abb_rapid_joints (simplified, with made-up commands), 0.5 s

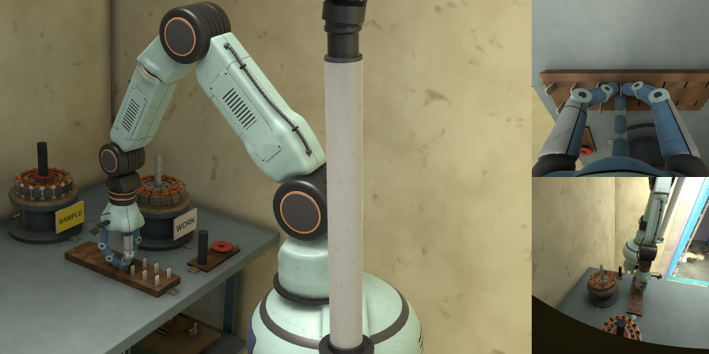R joints 25 33 114 7 27 25, 389 -193 38, 0 0 -100, 55 -83 0, 8, tips 0 -12 147, 10 6 146, -11 6 147. Torso joints 288. Base. Camera 6 1157 806, 5 -93 -37, -99 -8 7
MoveAbsJ [25.3,32.7,114.4,6.9,26.7,25.3], v10, fine, tool0;
g_MoveTo 8.0;
Set_thumb [0.0,-11.9,147.3];
Set_index [9.6,5.6,145.6];
Set_middle [-11.2,6.5,146.6];
Set_torso [288.5];
Set_base [0.0,0.0,0.0];

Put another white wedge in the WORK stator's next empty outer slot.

g_MoveTo 0.5;
Set_thumb [0.0,-0.5,143.4];
Set_index [0.8,-0.6,141.8];
Set_middle [-9.9,5.5,146.7];
